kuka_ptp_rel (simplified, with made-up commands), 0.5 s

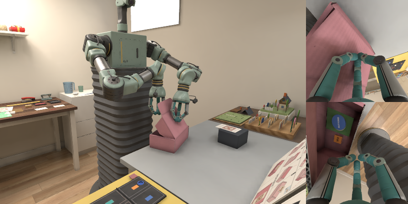R joints 55 16 -75 118 114 -139 -41, 356 -16 952, 0 0 -100, -99 -13 0, 7, tips 0 -12 146, 10 6 146, -10 6 147. L joints 61 23 -76 98 95 -93 -74, 481 6 936, 4 -30 -95, 99 14 0, 0, tips 0 9 146, 5 -2 145, -7 -2 146. Torso joints 490. Base. Camera 1034 -722 1236, -69 69 -22, 70 71 1

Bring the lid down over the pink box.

R: PTP_REL {A1 -5.95, A2 7.79, A3 12.35, A4 17.18, A5 -4.93, A6 0.94, A7 -8.52}
R: GRIP(29.2)
R: SET_thumb({thumb_x 0.0, thumb_y -8.9, thumb_z 0.1})
R: SET_index({index_x 6.8, index_y 4.1, index_z 0.1})
R: SET_middle({middle_x -6.9, middle_y 3.4, middle_z -0.1})
L: PTP_REL {A1 -0.04, A2 0.03, A3 -0.02, A4 0.13, A5 -0.10, A6 0.01, A7 0.09}
L: SET_index({index_x -0.2, index_y -0.9, index_z -0.1})
